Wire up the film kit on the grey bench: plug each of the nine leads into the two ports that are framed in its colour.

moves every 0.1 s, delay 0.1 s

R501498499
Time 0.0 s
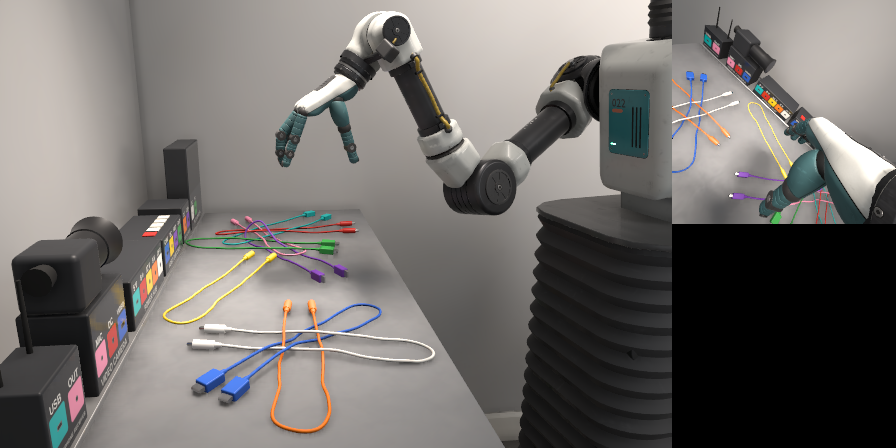C516 R493533473500600500404500473096t515488623i521606624m504606625r487607622l472604602e563547479

Rm500498500
Ri498500500m500481499r500489501l500498501
Ri496500500m500456485r500458494l502476507
Ri495500500m502444462r502436467l506446496
Rm502458456r503448447l507438468
Ri498500500m502481468r502475456l504461454
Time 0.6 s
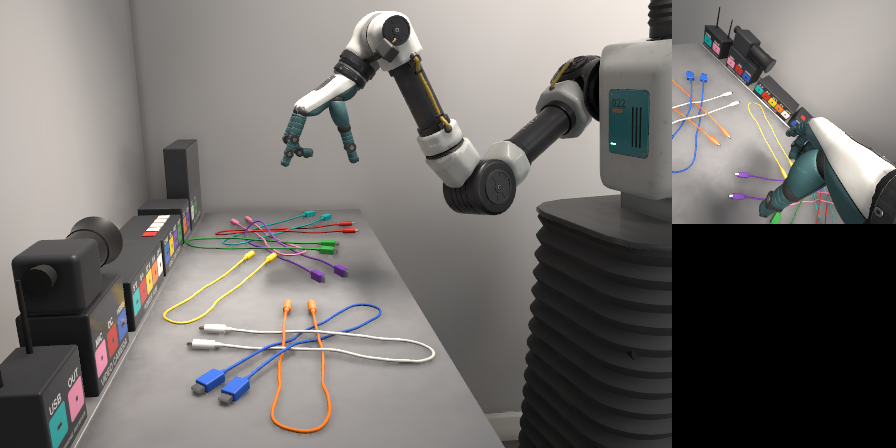C516 R493533473500600500404500473073t515488623i516605624m505548592r489543592l477551599e563547479

Rl502488462
Rm500498493
Rm500500495r500501495l501500494
R502496500r500500498l500500498
R502490500r500500498e501492501
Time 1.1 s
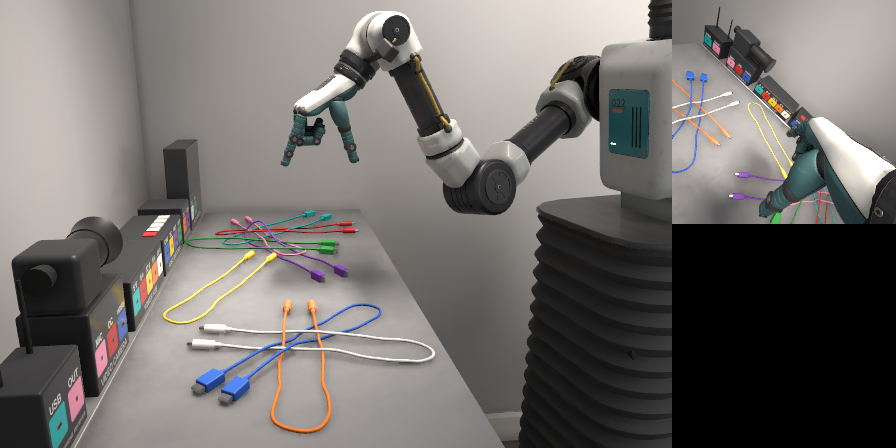C516 R493533473500600500404500473072t515488623i516605624m506543575r490540568l479539560e562546479

R502483499500500501500r500500498e503484502
R502476499r500500498e504478503
R503474499r500501499e502475504
R501473500r500501499e501474504
R501477500e502476504
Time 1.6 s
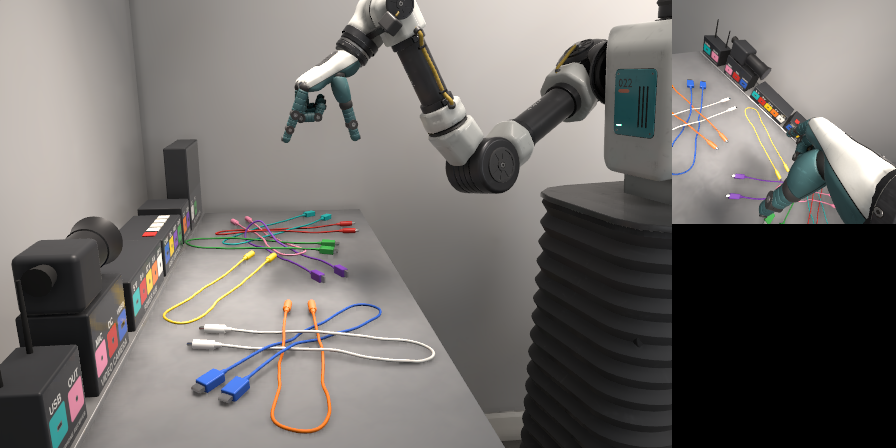C516 R493521473499600500404499473072t515488623i516605624m506544574r490540567l478539560e563534480

R501479499e504478504
R501478499e503477503
R501478499e503478503
R501480499e503479503
R501479499e503478503
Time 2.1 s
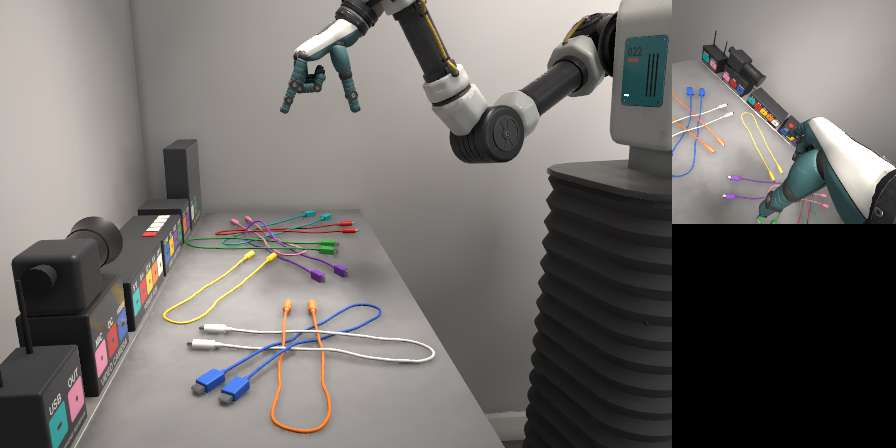C516 R493510473500600500404500474072t515488623i516605624m506544574r490540566l478539560e565522481

R501479499e503478503
R501479499e503478503
R501479499e503478503
R501478499e502477503
R501479499e502478503
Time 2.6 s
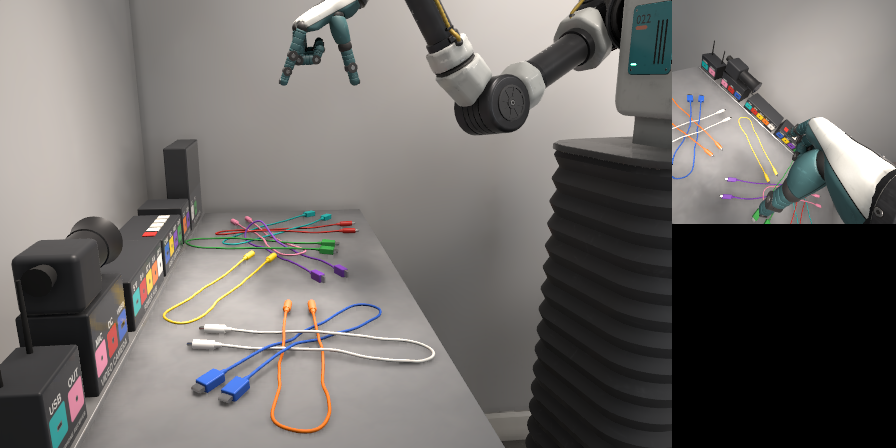C516 R493498473500600500404500473072t515488623i516605624m506544574r490540566l478539560e567510482

R501482499e503480503
R501487499e504484503
Re503492502
hold
hold
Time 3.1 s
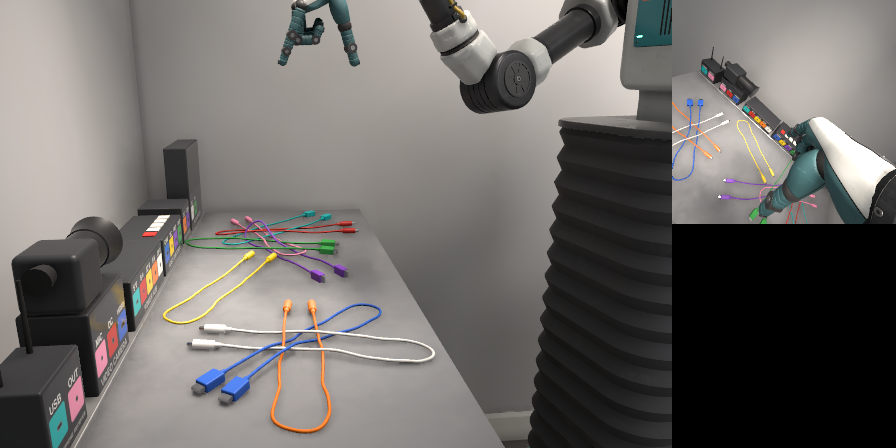C516 R493494473500600500404500473072t515488623i516605624m506544574r490540566l478539560e568503483

R501496500500500500500
hold
R502497499
B503498504
B510494514
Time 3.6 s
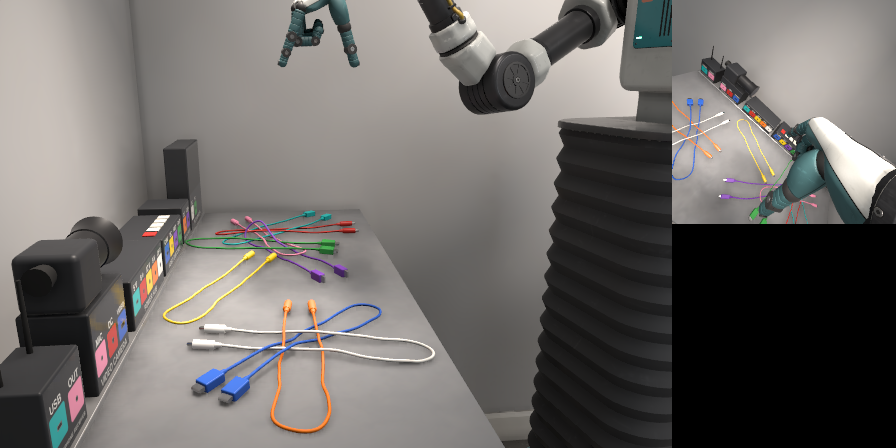C516 R493494472500600500404500473072t515488623i516605624m506544574r490540566l478539560e568503483

B519490528
B528485541
B535481551
B540479557
B542479560
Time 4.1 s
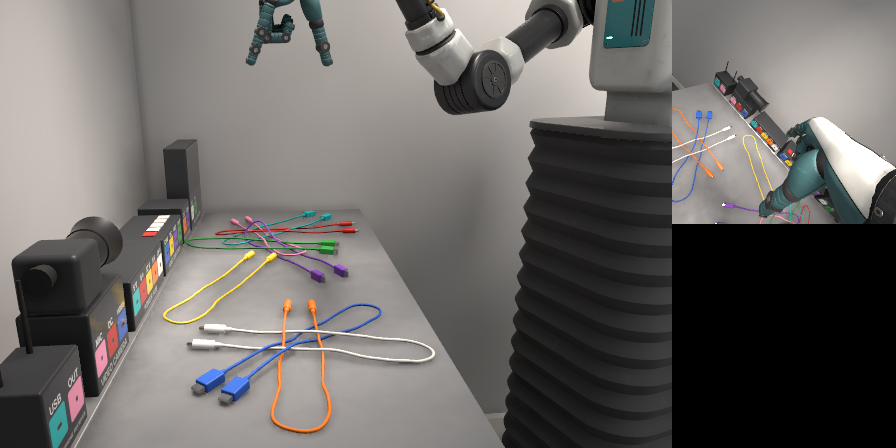C516 R478494452500600500409500458072t515488623i516605624m506544574r490540566l478539560e550503474

B541479559
B537481553
B531484545
B523488535
B515492522
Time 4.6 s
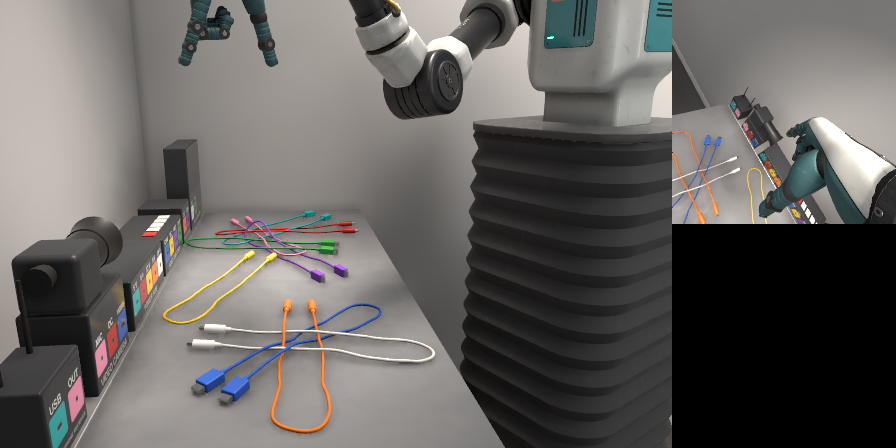C516 R465494424500600500419500442072t515488623i516605624m506544574r490540566l478539560e533503459

hold
hold
hold
hold
hold
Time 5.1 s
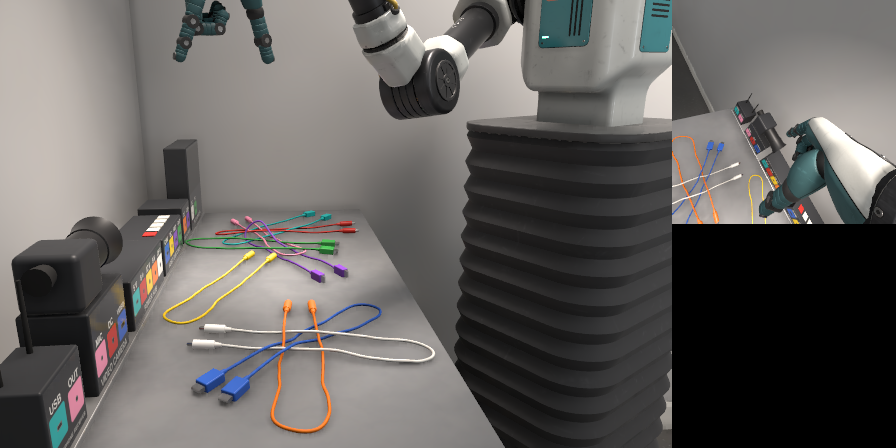C516 R466493422500600500420500441072t515488623i516605624m506544574r490540566l478539560e532503458

hold
hold
hold
hold
hold
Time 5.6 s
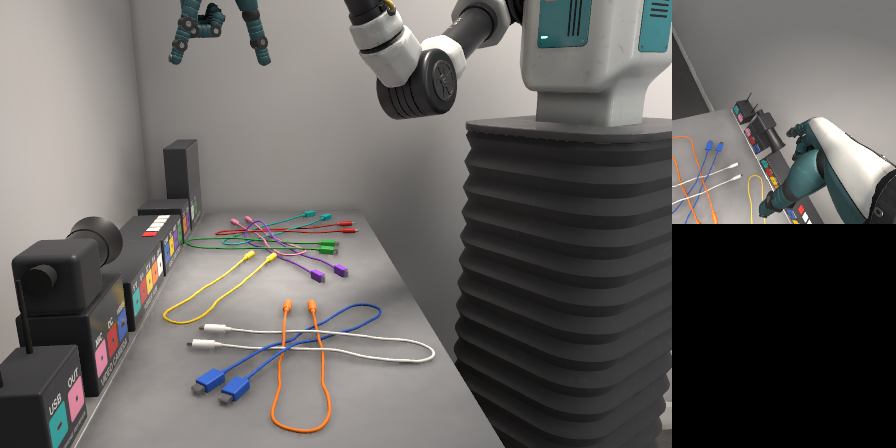C516 R465494422500600500420500441072t515488623i516605624m506544574r490540566l478539560e531503458

R502500501t500501500i500499500
R503506505499500499500t500512501i499489501
R504515512498500498500
R507529522496499497500t500513500i500485496
R511540530494499496500t500511494i500486489
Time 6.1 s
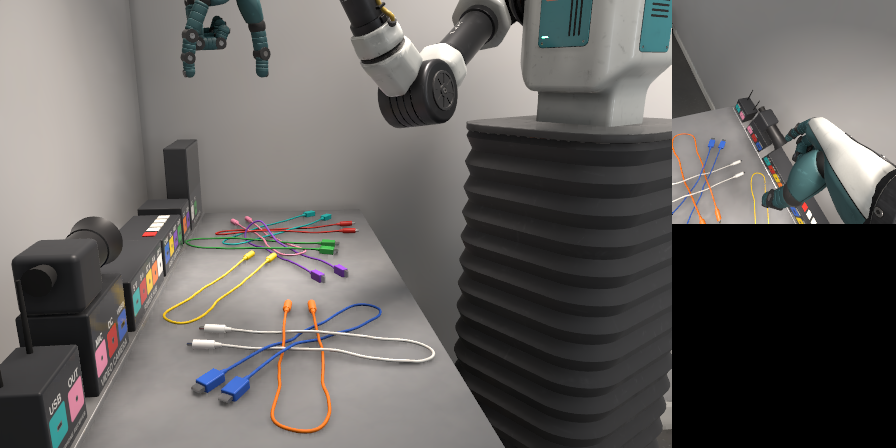C516 R466501427503600496420500440053t515500624i515593624m506544574r490540566l478539560e532510463

R512547536494499495500t500513486i501485483
R512549537493498495500t500512484i501489487
R512551537493498495500t501510488i502490493
R513550537493499495500t501513494i501490499
R513550537494499494500i500495500
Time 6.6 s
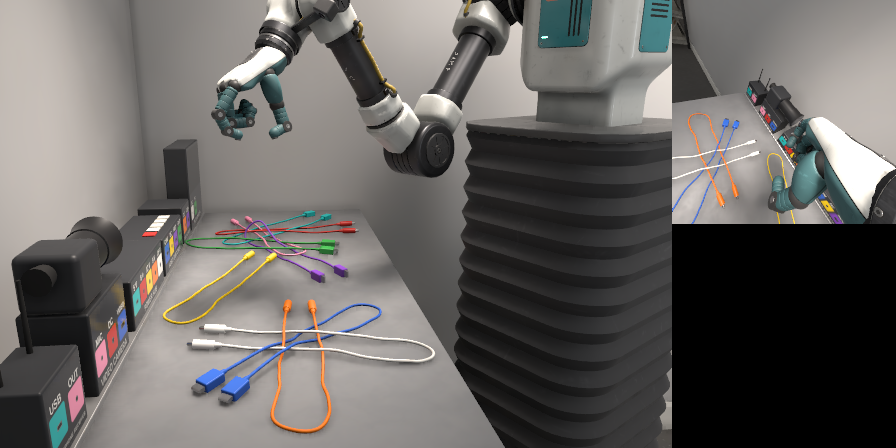C516 R472528446512598484421499438024t516519607i517572608m506544574r490540566l478539560e538535494

R512550537494499494500t500504499i500496500
R512551537493498494500
R513550537492498495500t500499500
R513551537493499495500t501502500
R512551536493499494500t501503500
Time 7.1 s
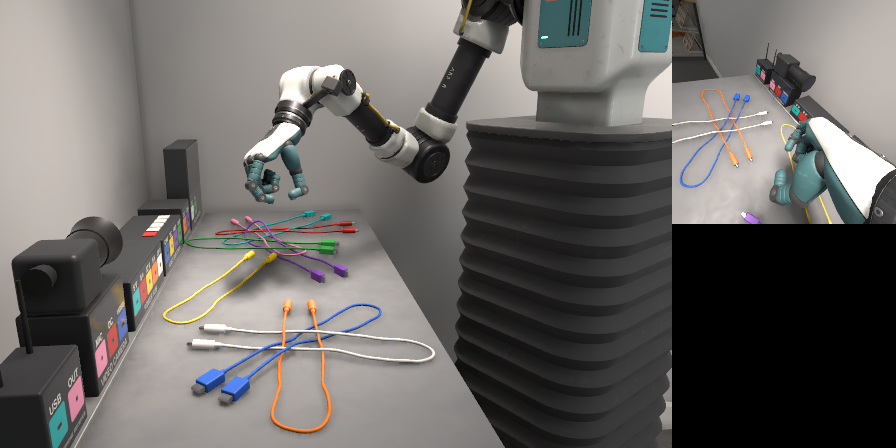C516 R479556466522594473423500436017t516524607i517568608m506544574r490540566l478539560e546538541

R511548535493499494500t501504499i501494498m500500499r500500499l501500499
R510544532494499495500t500501500i500499500m501500500r500499500l501500500
R507534525496500497500m500500501r500500501
R504522516497500498500m500500501r500500501
R503510507
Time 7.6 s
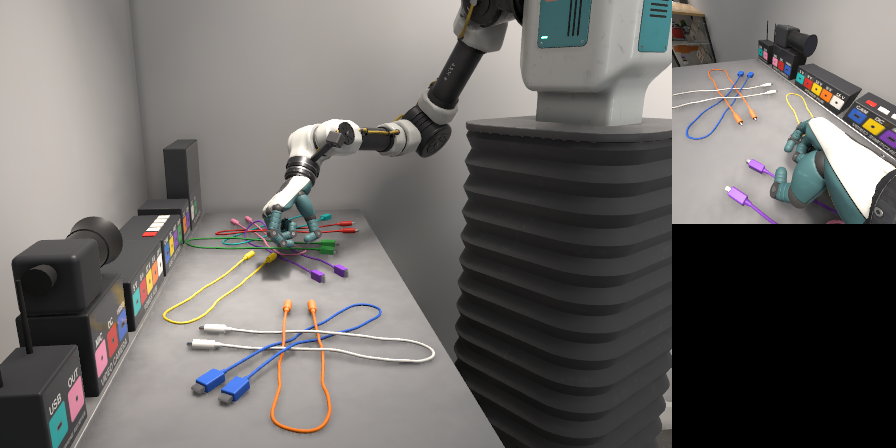C516 R483577481530588464424500435014t517526607i517567608m506543574r490540566l479539560e551529563

hold
hold
R500498498
hold
hold
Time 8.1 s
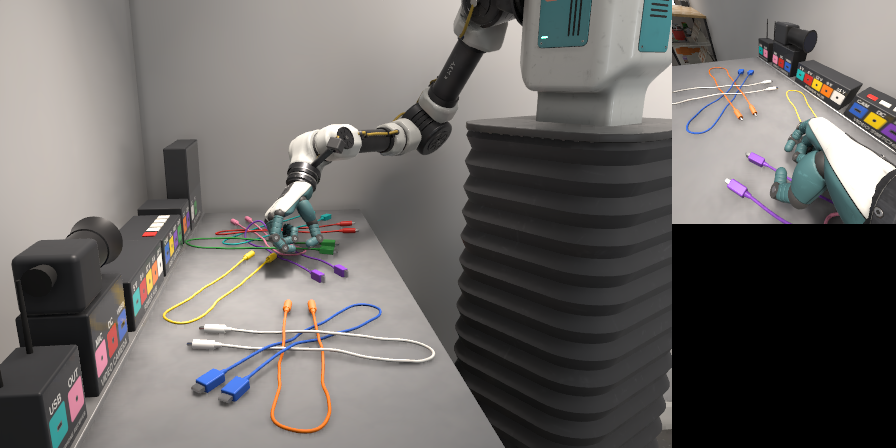C516 R484578482531588464424500435014t517526607i517567608m506543574r490540566l479539560e551529564

R500498498
hold
R501498498
hold
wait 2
R503501496500501500500
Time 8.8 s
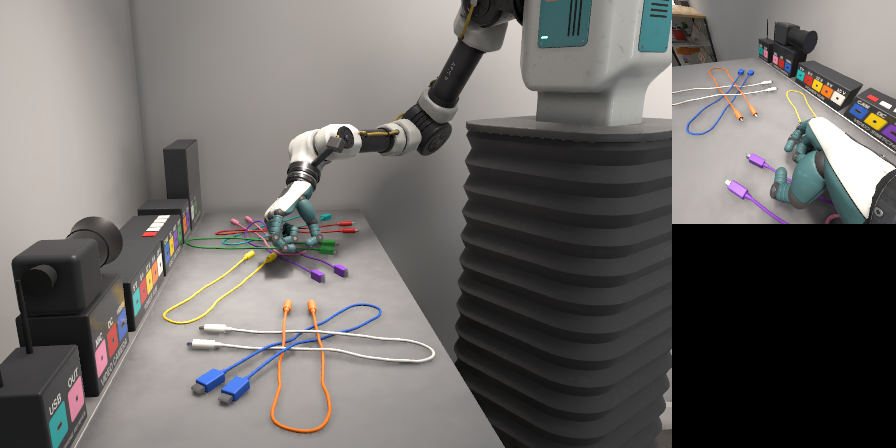C516 R484578481531588464424500435014t517526607i517567608m506543574r490540566l479539560e551529563

R506504492500502500500
R511508487500504500500
R514511483500506500500
R514513483500506500500
R511512486500504500500
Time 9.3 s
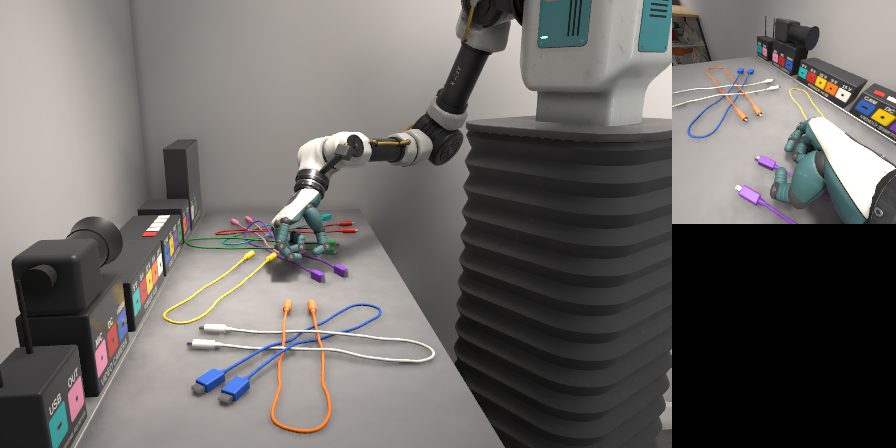C516 R489582475528588462420500440014t517526607i517567608m506543574r490540566l479539560e561538554

R507509492501502500500
R503505496
hold
R500500499
hold
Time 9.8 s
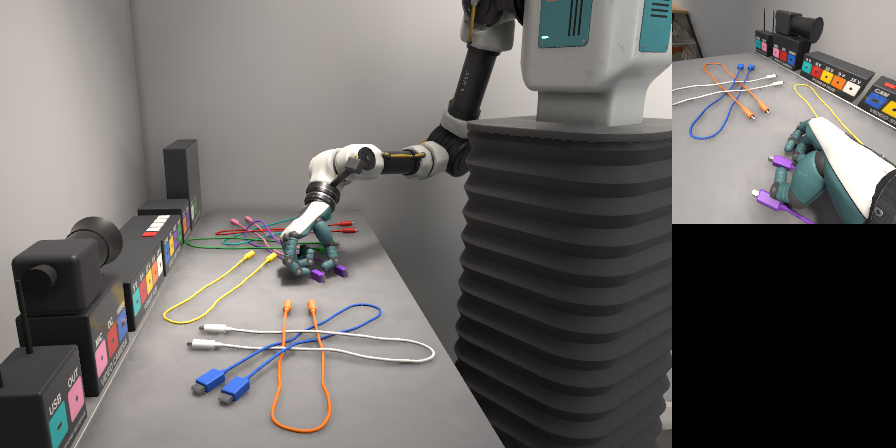C516 R491586473527588462418500443014t517526607i517567608m506543574r490540566l479539560e564540550

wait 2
R501502500499501501500t500501500
R501504500
R501499499500500500500
R501498499
Rt499499500
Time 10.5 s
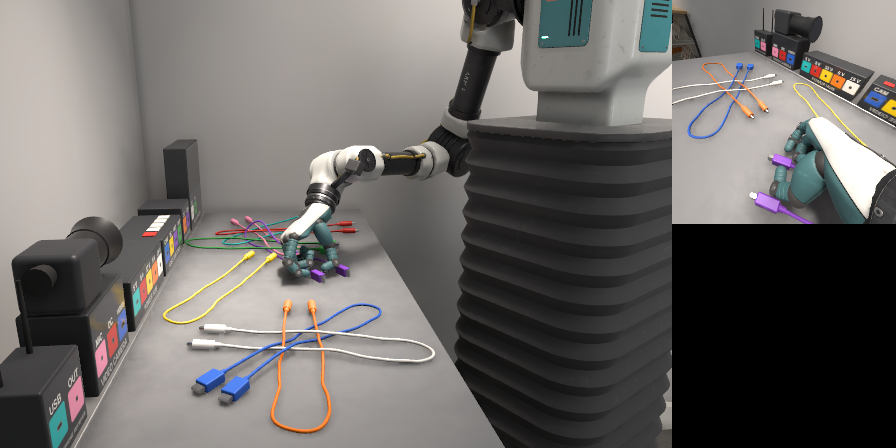C516 R491586473527588461418500443013t518527606i517567608m506543574r490540566l479539560e565540550

hold
Rt500499500
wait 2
R501500499500501500500
R501502499
R501504499
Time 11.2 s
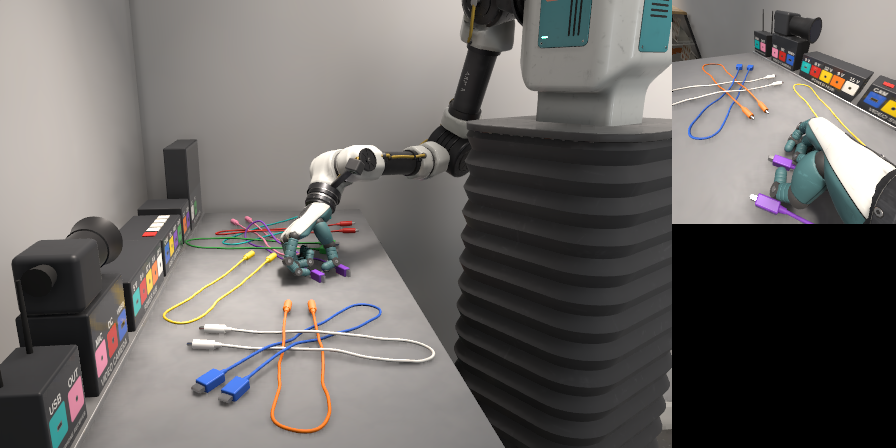C516 R491587473526588461417500444014t517526606i517567608m506543574r490540566l479539560e565540549

R500504499
R500503499
R500503499
R501504499
R501504499
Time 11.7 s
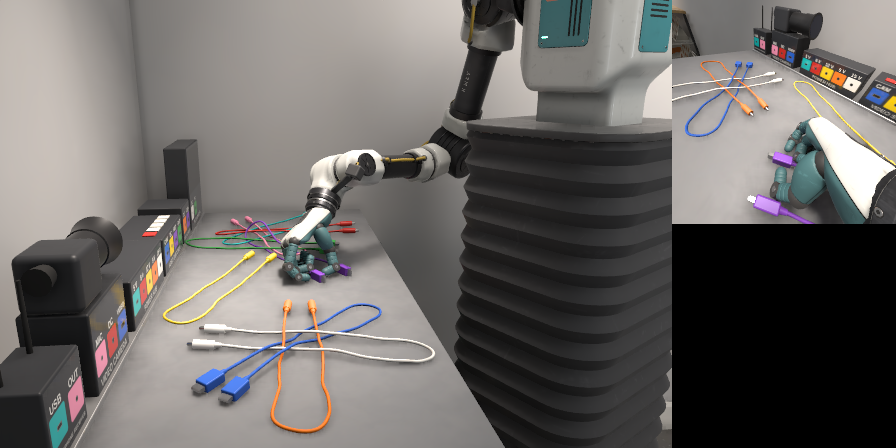C516 R491589472526588461417499444014t517526606i517567608m506543574r490540566l479539560e566541548

R500499499
Ri500501500
R501499499r500500499
hold
hold
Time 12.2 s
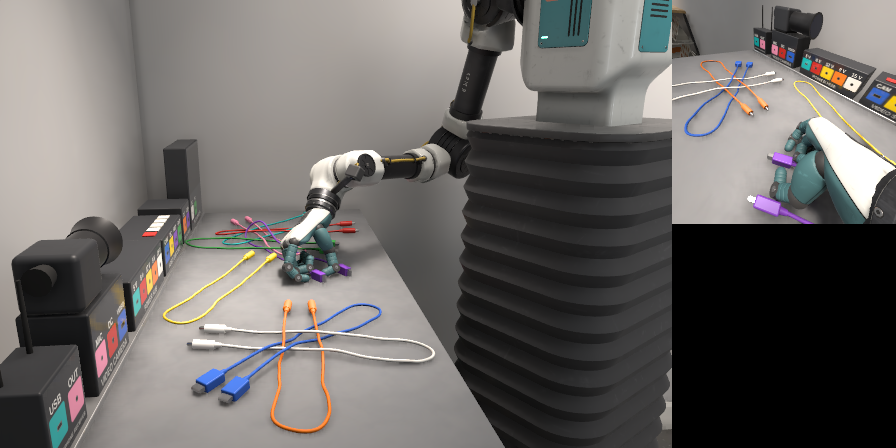C516 R491589472526588461417500444015t517526606i517568608m506543574r490540566l479539560e566541548

hold
hold
hold
R500492499
R500484499
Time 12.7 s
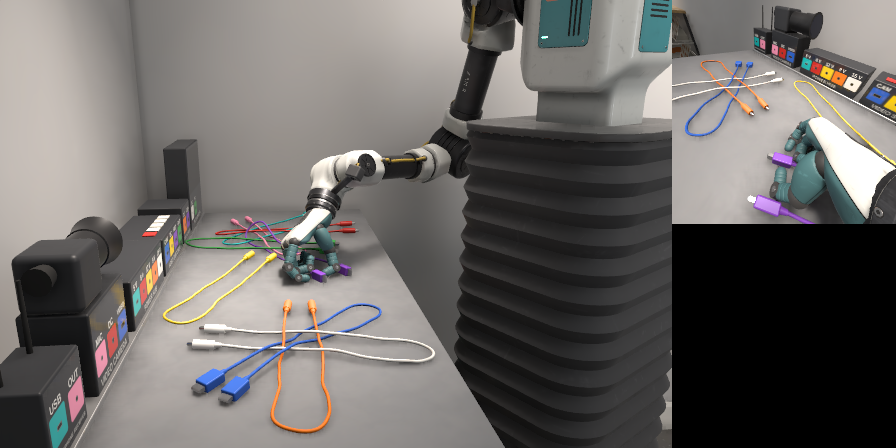C516 R491588472526588461417500444015t517526606i517568608m506543574r490540566l479539560e565540549

R501476500
R501472500
R500474499
R500481499
R500489499
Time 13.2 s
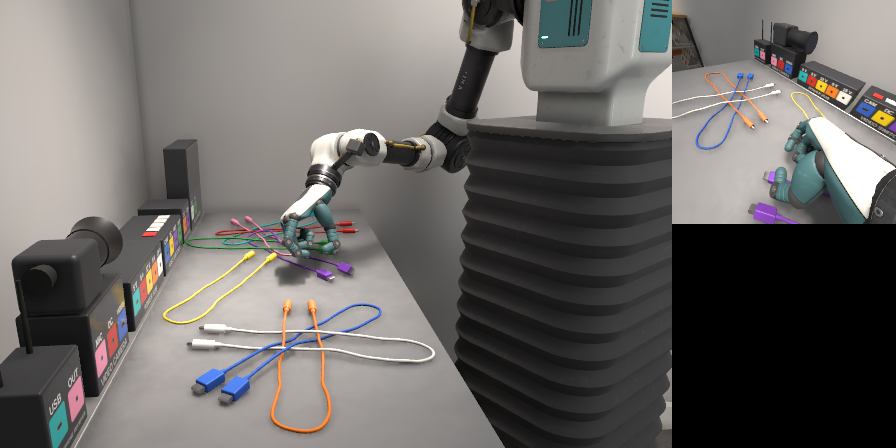C516 R491576473526588461417500444015t517526606i517568608m506543574r490540566l479539560e563538554

hold
hold
hold
R499500503500499500500
R498502508500497500500
R496505514500495500500
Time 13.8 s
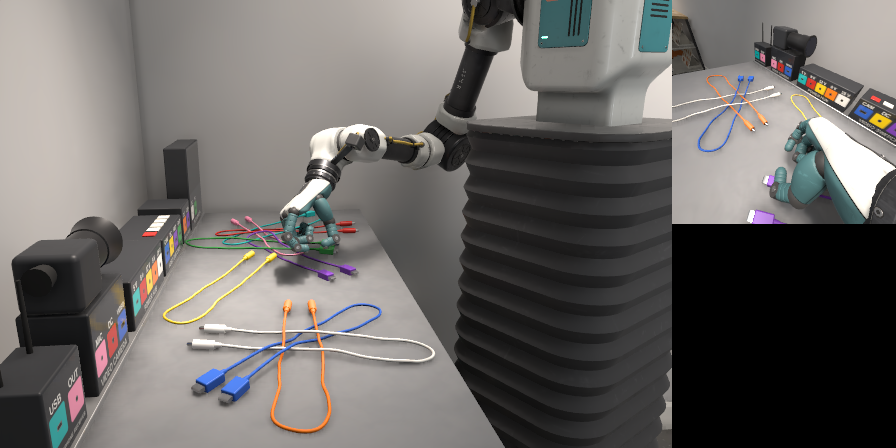C516 R491575474527588461418500443015t517526606i517568608m506543574r490540566l479539560e561536557

R495507519500493500500
R495505517501494500500
R496503511501496500500
R499500504
hold
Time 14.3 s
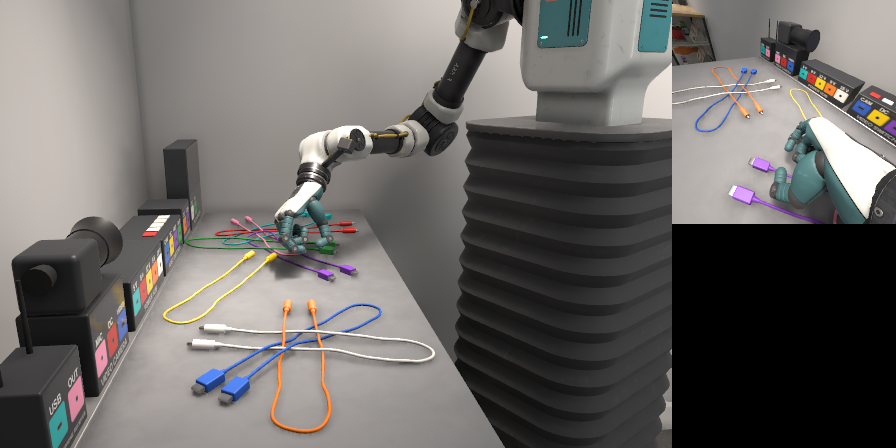C516 R488578482530588464424500435015t517526606i517568608m506543574r490540566l479539560e554529565

R501499499
hold
hold
hold
R502504497
R505509495
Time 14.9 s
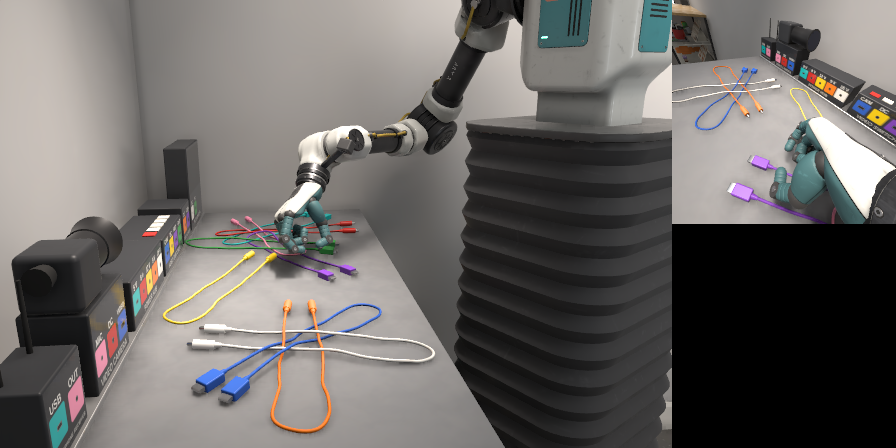C516 R489580481530588464424500435015t517526606i517568608m506543574r490540566l479539560e555530564

R507515493
R507517492
R505514494499500500500
R503509496
hold
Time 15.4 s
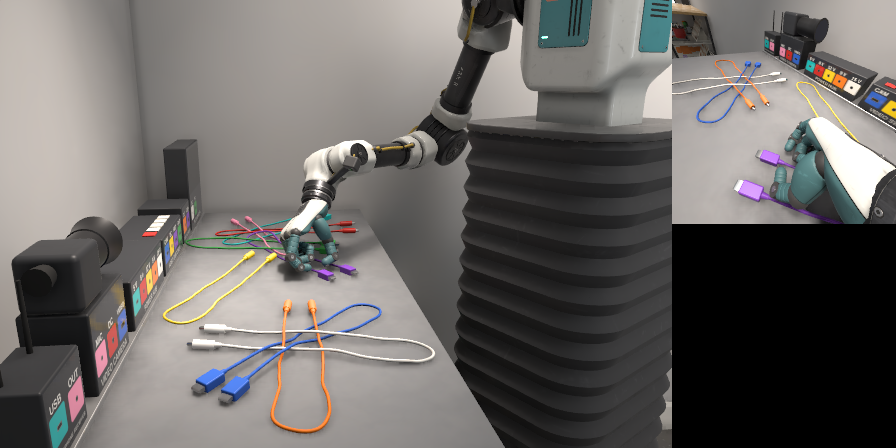C516 R491587479530588464424500435015t517526606i517568608m506543574r490540566l479539560e560535558

hold
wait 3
R500501500501500500500
R500503500
R500504500
R500503499
